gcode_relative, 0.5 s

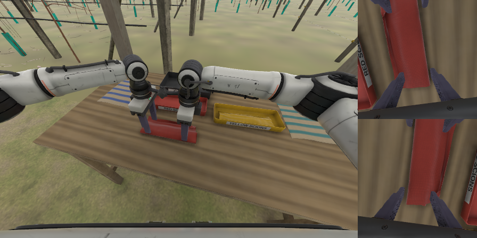R 450 -32 51, 0 0 -100, 97 -24 0, 66. L 489 126 50, 0 0 -100, -97 24 0, 66. Base. Head 0 49. Camera 148 0 472, 66 0 -75, 0 -100 0

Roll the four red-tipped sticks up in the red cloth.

T1 G91 G1 X6.0 Y-1.2 Z-3.3 A0.0 B0.0 C0.0 S18.0
T2 G91 G1 X5.3 Y-0.9 Z-3.0 A0.0 B0.0 C0.0 S17.7
